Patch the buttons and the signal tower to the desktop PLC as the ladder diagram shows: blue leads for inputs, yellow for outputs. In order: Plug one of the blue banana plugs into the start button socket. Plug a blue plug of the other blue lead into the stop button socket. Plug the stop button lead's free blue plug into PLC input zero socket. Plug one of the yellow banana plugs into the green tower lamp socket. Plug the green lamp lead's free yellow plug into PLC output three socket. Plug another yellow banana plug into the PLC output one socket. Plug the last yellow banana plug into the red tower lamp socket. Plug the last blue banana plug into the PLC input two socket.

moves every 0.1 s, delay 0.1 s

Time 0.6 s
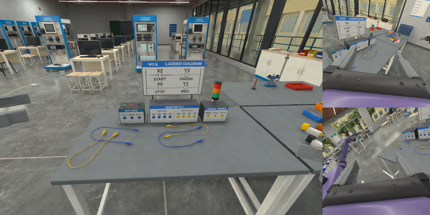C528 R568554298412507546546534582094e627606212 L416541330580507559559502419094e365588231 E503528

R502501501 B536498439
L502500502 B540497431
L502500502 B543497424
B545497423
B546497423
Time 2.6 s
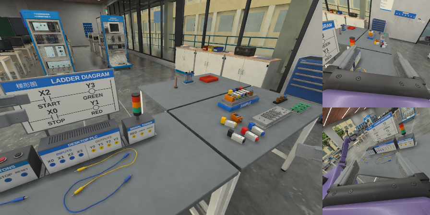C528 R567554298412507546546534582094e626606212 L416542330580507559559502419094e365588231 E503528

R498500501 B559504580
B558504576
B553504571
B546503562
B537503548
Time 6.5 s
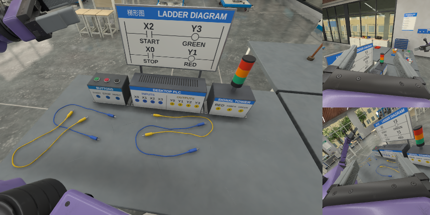C548 R585546279429507570567534566094e617599179 L449519349592476530534518408094e371581270 E520548

L486467503514490481500e499502493
L481469508513487481500e498501491
L477472513511483482500e499501493
L474478518508480483500e499499492
L472486523505477485500e499501492
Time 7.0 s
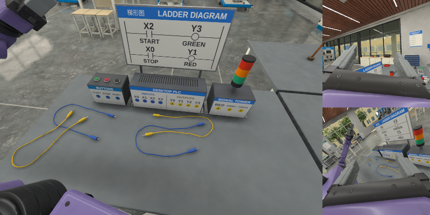C548 R585546279429507570567534566094e617599179 L442507352577449538554521419094e371581267 E520548

L471495528501474489500e498500489
L472505532496472493500e499499491
L474515534492472498500e499500491
L477527535488473503500e499500491
L483538533484475508500e499500489
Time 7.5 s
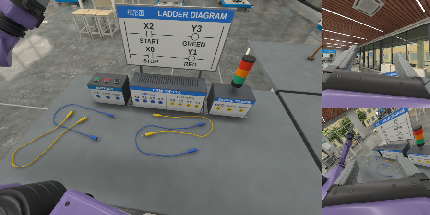C548 R585546279429507570567534566094e617599179 L432509364554445564581512442094e370581263 E520548

L489548530481479513500e499497489
L496558524478483518500e499498489
L501572517473488523500e499497486
L501591509466492525500e499498481
L494604500460494526500e499498476
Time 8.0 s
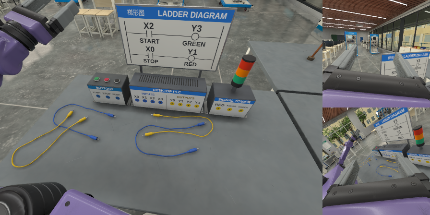C548 R585546279429507570567534566094e617599179 L429532374545479587589517458094e370580258 E520548

L491610493458496530500e499496480
L493604489462501537500e500491494
L499594487466509543500e499488507
L504583484470517545500e499485518
L506573479473523543500e500486523
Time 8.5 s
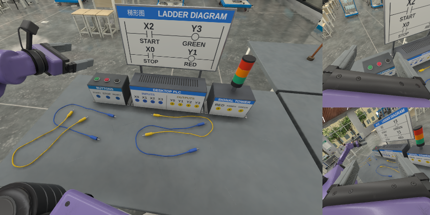C548 R585546279429507570568534566094e617599179 L427571370540543581575535444094e370577256 E520548

L507565473474528539500
L507557467475531534500
L507549464476533528500
L507541462477533523500
L507534461478533518500
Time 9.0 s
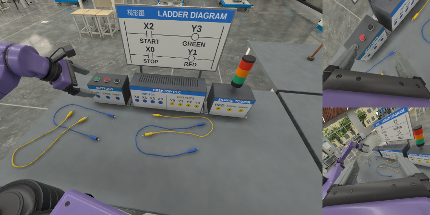C548 R585546279429507570568534566094e617599179 L430593359537581545529536411094e370573264 E520548

L507527461480532514500
L506521462481530510500
L506515465483528507500
L505511469484525505500
L505507473486522503500
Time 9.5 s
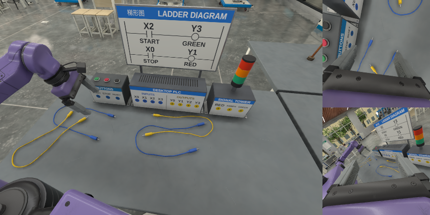C548 R585546279429507570568534566094e617599179 L433602345535593508487514402094e371572271 E520548

L505505477488518501500
L504503481491515500500
L503501485493511500500
L502501489495508500500
hold
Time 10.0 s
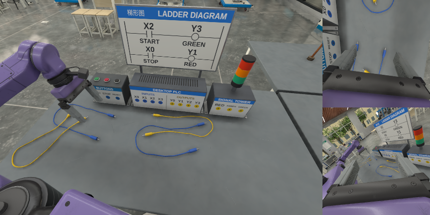C548 R585546279429507570568534566094e617599179 L434603337534594490468501405094e372572274 E520548

hold
hold
hold
L501505506500500500460
L502510513500500500460
L504520524500500500460
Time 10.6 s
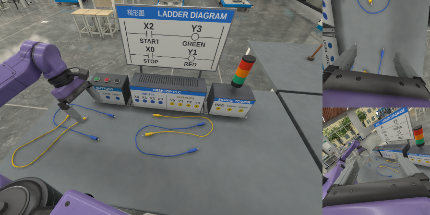C548 R585546279429507570567534566094e617599179 L434604337533593488466500406073e372572276 E520548

L505528534500500499468
L506537541
L506543543
L506545540
L505544533
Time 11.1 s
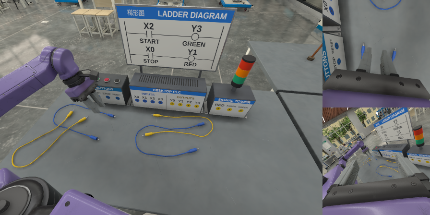C548 R585546279429507570568534566094e617599179 L436616350534593487466500406026e376574286 E520548

L503537524
L502529516
L501518509
hold
hold
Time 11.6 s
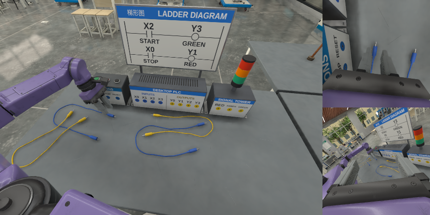C548 R585546279429507570568534566094e617599179 L438628359534593487466500406026e379576292 E520548

hold
hold
L500504500
L500508500
L500515500
L500519500
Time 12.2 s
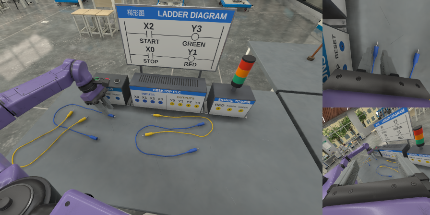C548 R585546279429507570567534566094e617599179 L438630359534593488466500406026e379576292 E520548

L500520500
L500517500
L500511500
L500506500
hold
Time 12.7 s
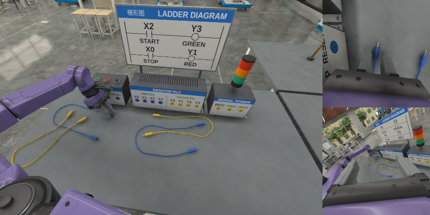C548 R585546279429507570568534566094e617599179 L438636359534593488466500406026e379577292 E520548

hold
hold
L500500500500501500474
hold
hold
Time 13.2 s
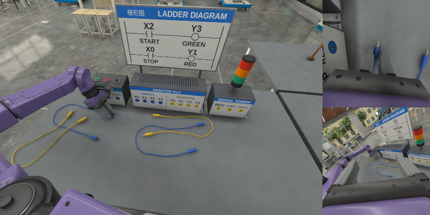C548 R585546279429507570567534566094e617599179 L438637359534593488465500406011e379577292 E520548

hold
L500499500
L500495499
L500489498500499500500
L498481496500496500500
L496474495500493500500
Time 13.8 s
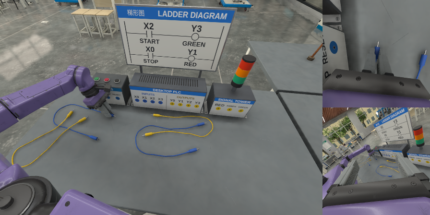C548 R585546279429507570567534566094e617599179 L438634358534593488466500406011e379576291 E520548

L493470493500488500500
L490470494500483500500
L489475495499479500500
L489481497499476500500
L490488500499475500500
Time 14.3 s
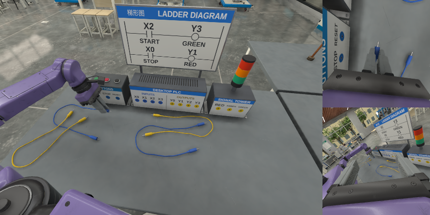C548 R585546279429507570567534566094e617599179 L434624357536593496487500401011e375574285 E520548

L491493502500474500500
L492497504500473500500
L492499504500473500500
Re500501500 L492500504500473500500e495495486
L492500504500474500500e496494487
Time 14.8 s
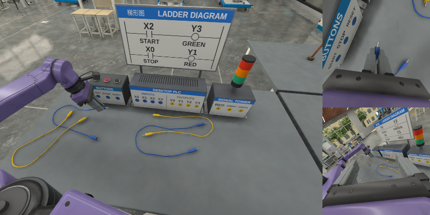C548 R585546279429507570567534566094e617599179 L431622358535593508523500403011e373573279 E520548

L492500504500474500500
L492499505500473500500
L491500505500473500500
L491500505500473500500
L490500504500473500500
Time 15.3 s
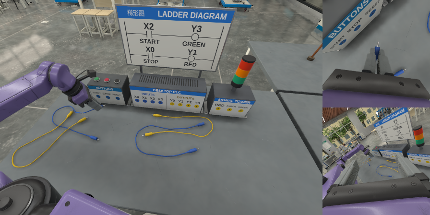C548 R585546279429507570567534566094e617599179 L427623359530593520556500417011e372572274 E520548

L491500504500473500500
L491500504500473500500
L491500504500474500500
L491500504500474500500
L490500504500473500500
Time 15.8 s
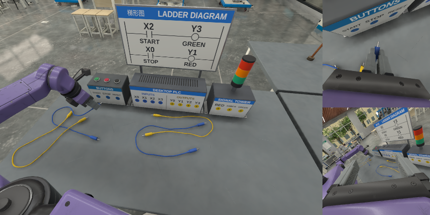C548 R585546279429507570567534566094e617599179 L424623361521593529581499442011e371572272 E520548

L491500506500473500500
L491502510500473500500
L492503515500475501500
L492505519500477501500
L494505519500481501500
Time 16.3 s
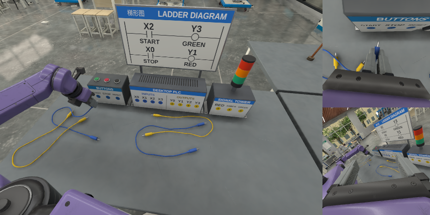C548 R585546279429507570568534566094e617599179 L420623365510593534596500473011e372573274 E520548

L496505517501486500500
L497503511501491500500
L499502506
hold
L500500501500499500500
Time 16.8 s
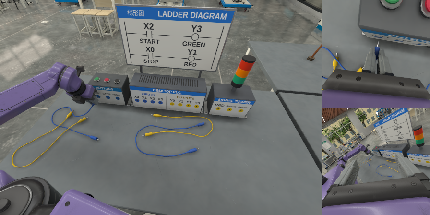C548 R585546279429507570568534566094e617599179 L419625370505593536599500486011e373573278 E520548

L500500500
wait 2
L500500502500501500500
L501500505
L501500508
L502500508
L501500509
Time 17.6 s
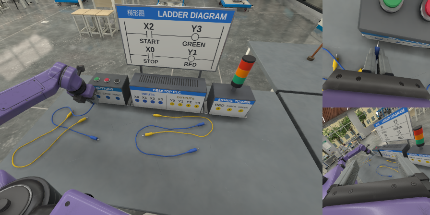C548 R585546279429507570568534566094e617599179 L420625371506593536599500485011e374574280 E520548

L501500508
L501499507
hold
L501500503
hold
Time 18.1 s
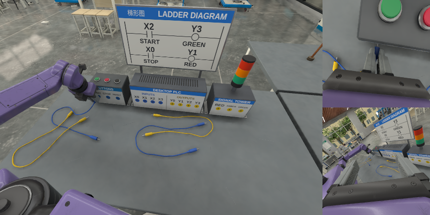C548 R585546279429507570568534566094e617599179 L420625373505593535599500485011e374574282 E520548

hold
L501500504
L501500507
L502500510
L502500512
L502500514
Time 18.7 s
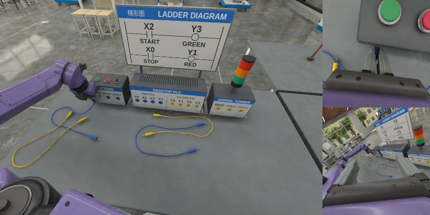C548 R585546279429507570568534566094e617599179 L420625375505594535599500485011e375574284 E520548

L502500514
hold
hold
R501501504 L501500507503501500500
L500500501
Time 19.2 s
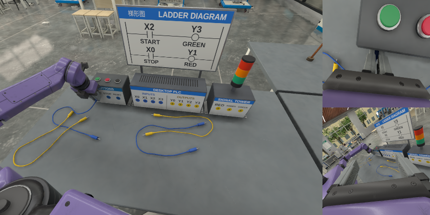C548 R585546279429507570568533566094e617599180 L420625377505594533599499485011e376575287 E520548

L500500500
hold
L501500500
hold
hold
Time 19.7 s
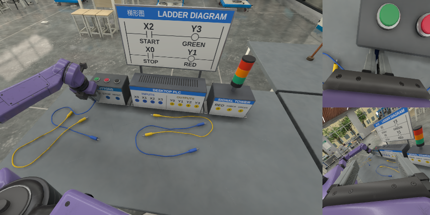C548 R585546279429507570568534566094e617599179 L420625375505594535599500485011e375574283 E520548

hold
L502500505
L502500509
R500500501 L503500512
L503500515
L502500516
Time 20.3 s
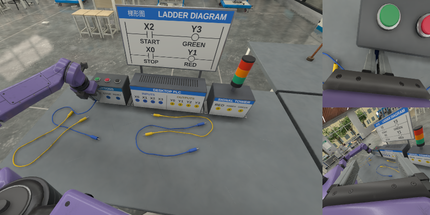C548 R585546279429507570568533566094e617599180 L420625377505594533599500485011e376575286 E520548

L502500514
L501500507
R501502505 L500500501
L500500499
R501501502
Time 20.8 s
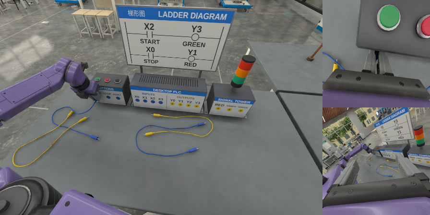C548 R585546279429507570568534566094e617599179 L420625376505594534599500485011e375574284 E520548

R500500501 L501500499
L501500500
hold
L501500500
hold
L501500504
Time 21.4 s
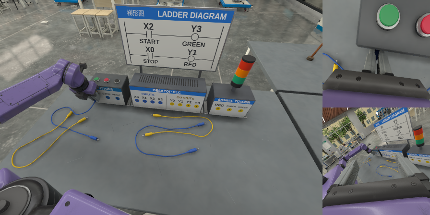C548 R585546279429507570567534566094e617599179 L420625375505593535599500485011e375574283 E520548

L502500509
L503500514
L503500517
L503500518
L502500516
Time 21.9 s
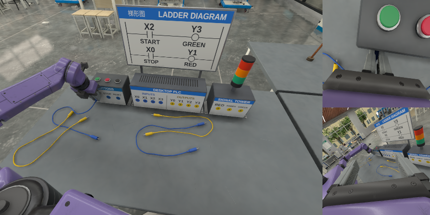C548 R585546279429507570568533566094e617599180 L421625377505594533599499485011e376575288 E520548

R501502505 L501500508
L500500500
L500500498
R501501503
L501500499
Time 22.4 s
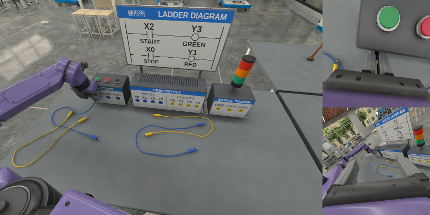C548 R585546279429507570568534566094e617599179 L420625376505594535599500485011e375574284 E520548

R501500501 L501500499
hold
L501500499
L501500499500501499515
R500500500
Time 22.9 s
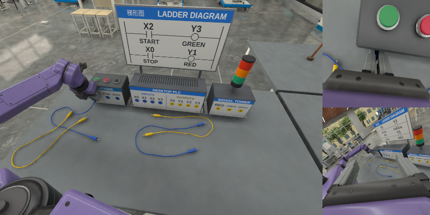C548 R585546279429507570567534566094e617599179 L420625375505593536599500485011e375574283 E520548

L500499500500500500500
L499495499
L500489497500500500500
L506482493500502500500
L514478489500504500500
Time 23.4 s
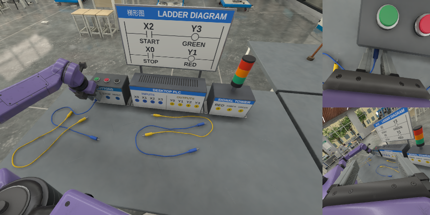C548 R585546279429507570567534566094e617599179 L420623375506593536599500485026e375574282 E520548

L528479487501507500500
L541484485501510500500
L556490485501513499500
L566495485502515499500
L572499484502517499500
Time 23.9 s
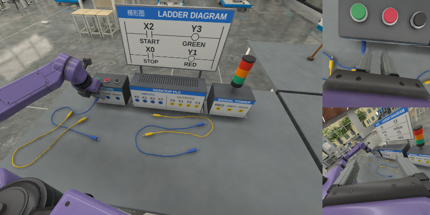C548 R585546279429507570568534566094e617599179 L433616370510593536596500474026e376574286 E520548

Re500500499 L575501484502518499500e517506532
L576502484502518499500
L576502484502518499500
L576502484502518498500
L576501483502518498500
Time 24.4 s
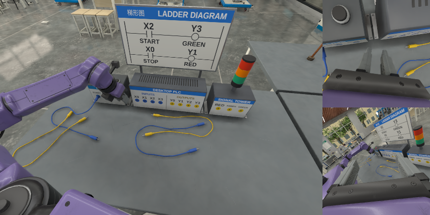C548 R585546279429507570568534566094e617599179 L462617364519592535588500452026e384576299 E520548

L576501483502518498500e536510539
R500500499 L576501483502518498500
L576501483501518498500
L576501483502518498500
L576501483502518498500
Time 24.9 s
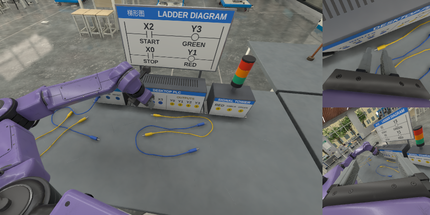C548 R585547279429507570568534566094e617599178 L492617357529591531574500432026e399580314 E520548

L575501483502518498500
L575501483502518498500
L575502483501518498500e555508523
L572506484501518498500
L568512484501518498500
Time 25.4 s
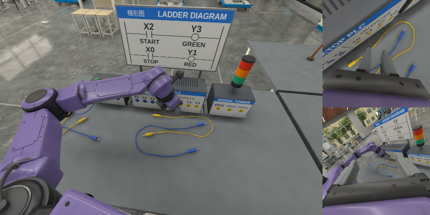C548 R585547279429507570568534566094e617599178 L521618351537589525555500417026e420582325 E520548

L559519486501518498500
L549523488501518498500
L536523491501515498500
L525520494501512499500
L515514497500507499500
